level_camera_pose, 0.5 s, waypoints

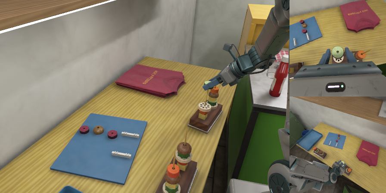R 260 449 814, -58 70 40, 57 1 82, 48. Base. Camera 657, 0 53 85, 100 0 0
R565612453442570540557501582048 B500500500

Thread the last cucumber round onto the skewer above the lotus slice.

R565606454430553548557501582048
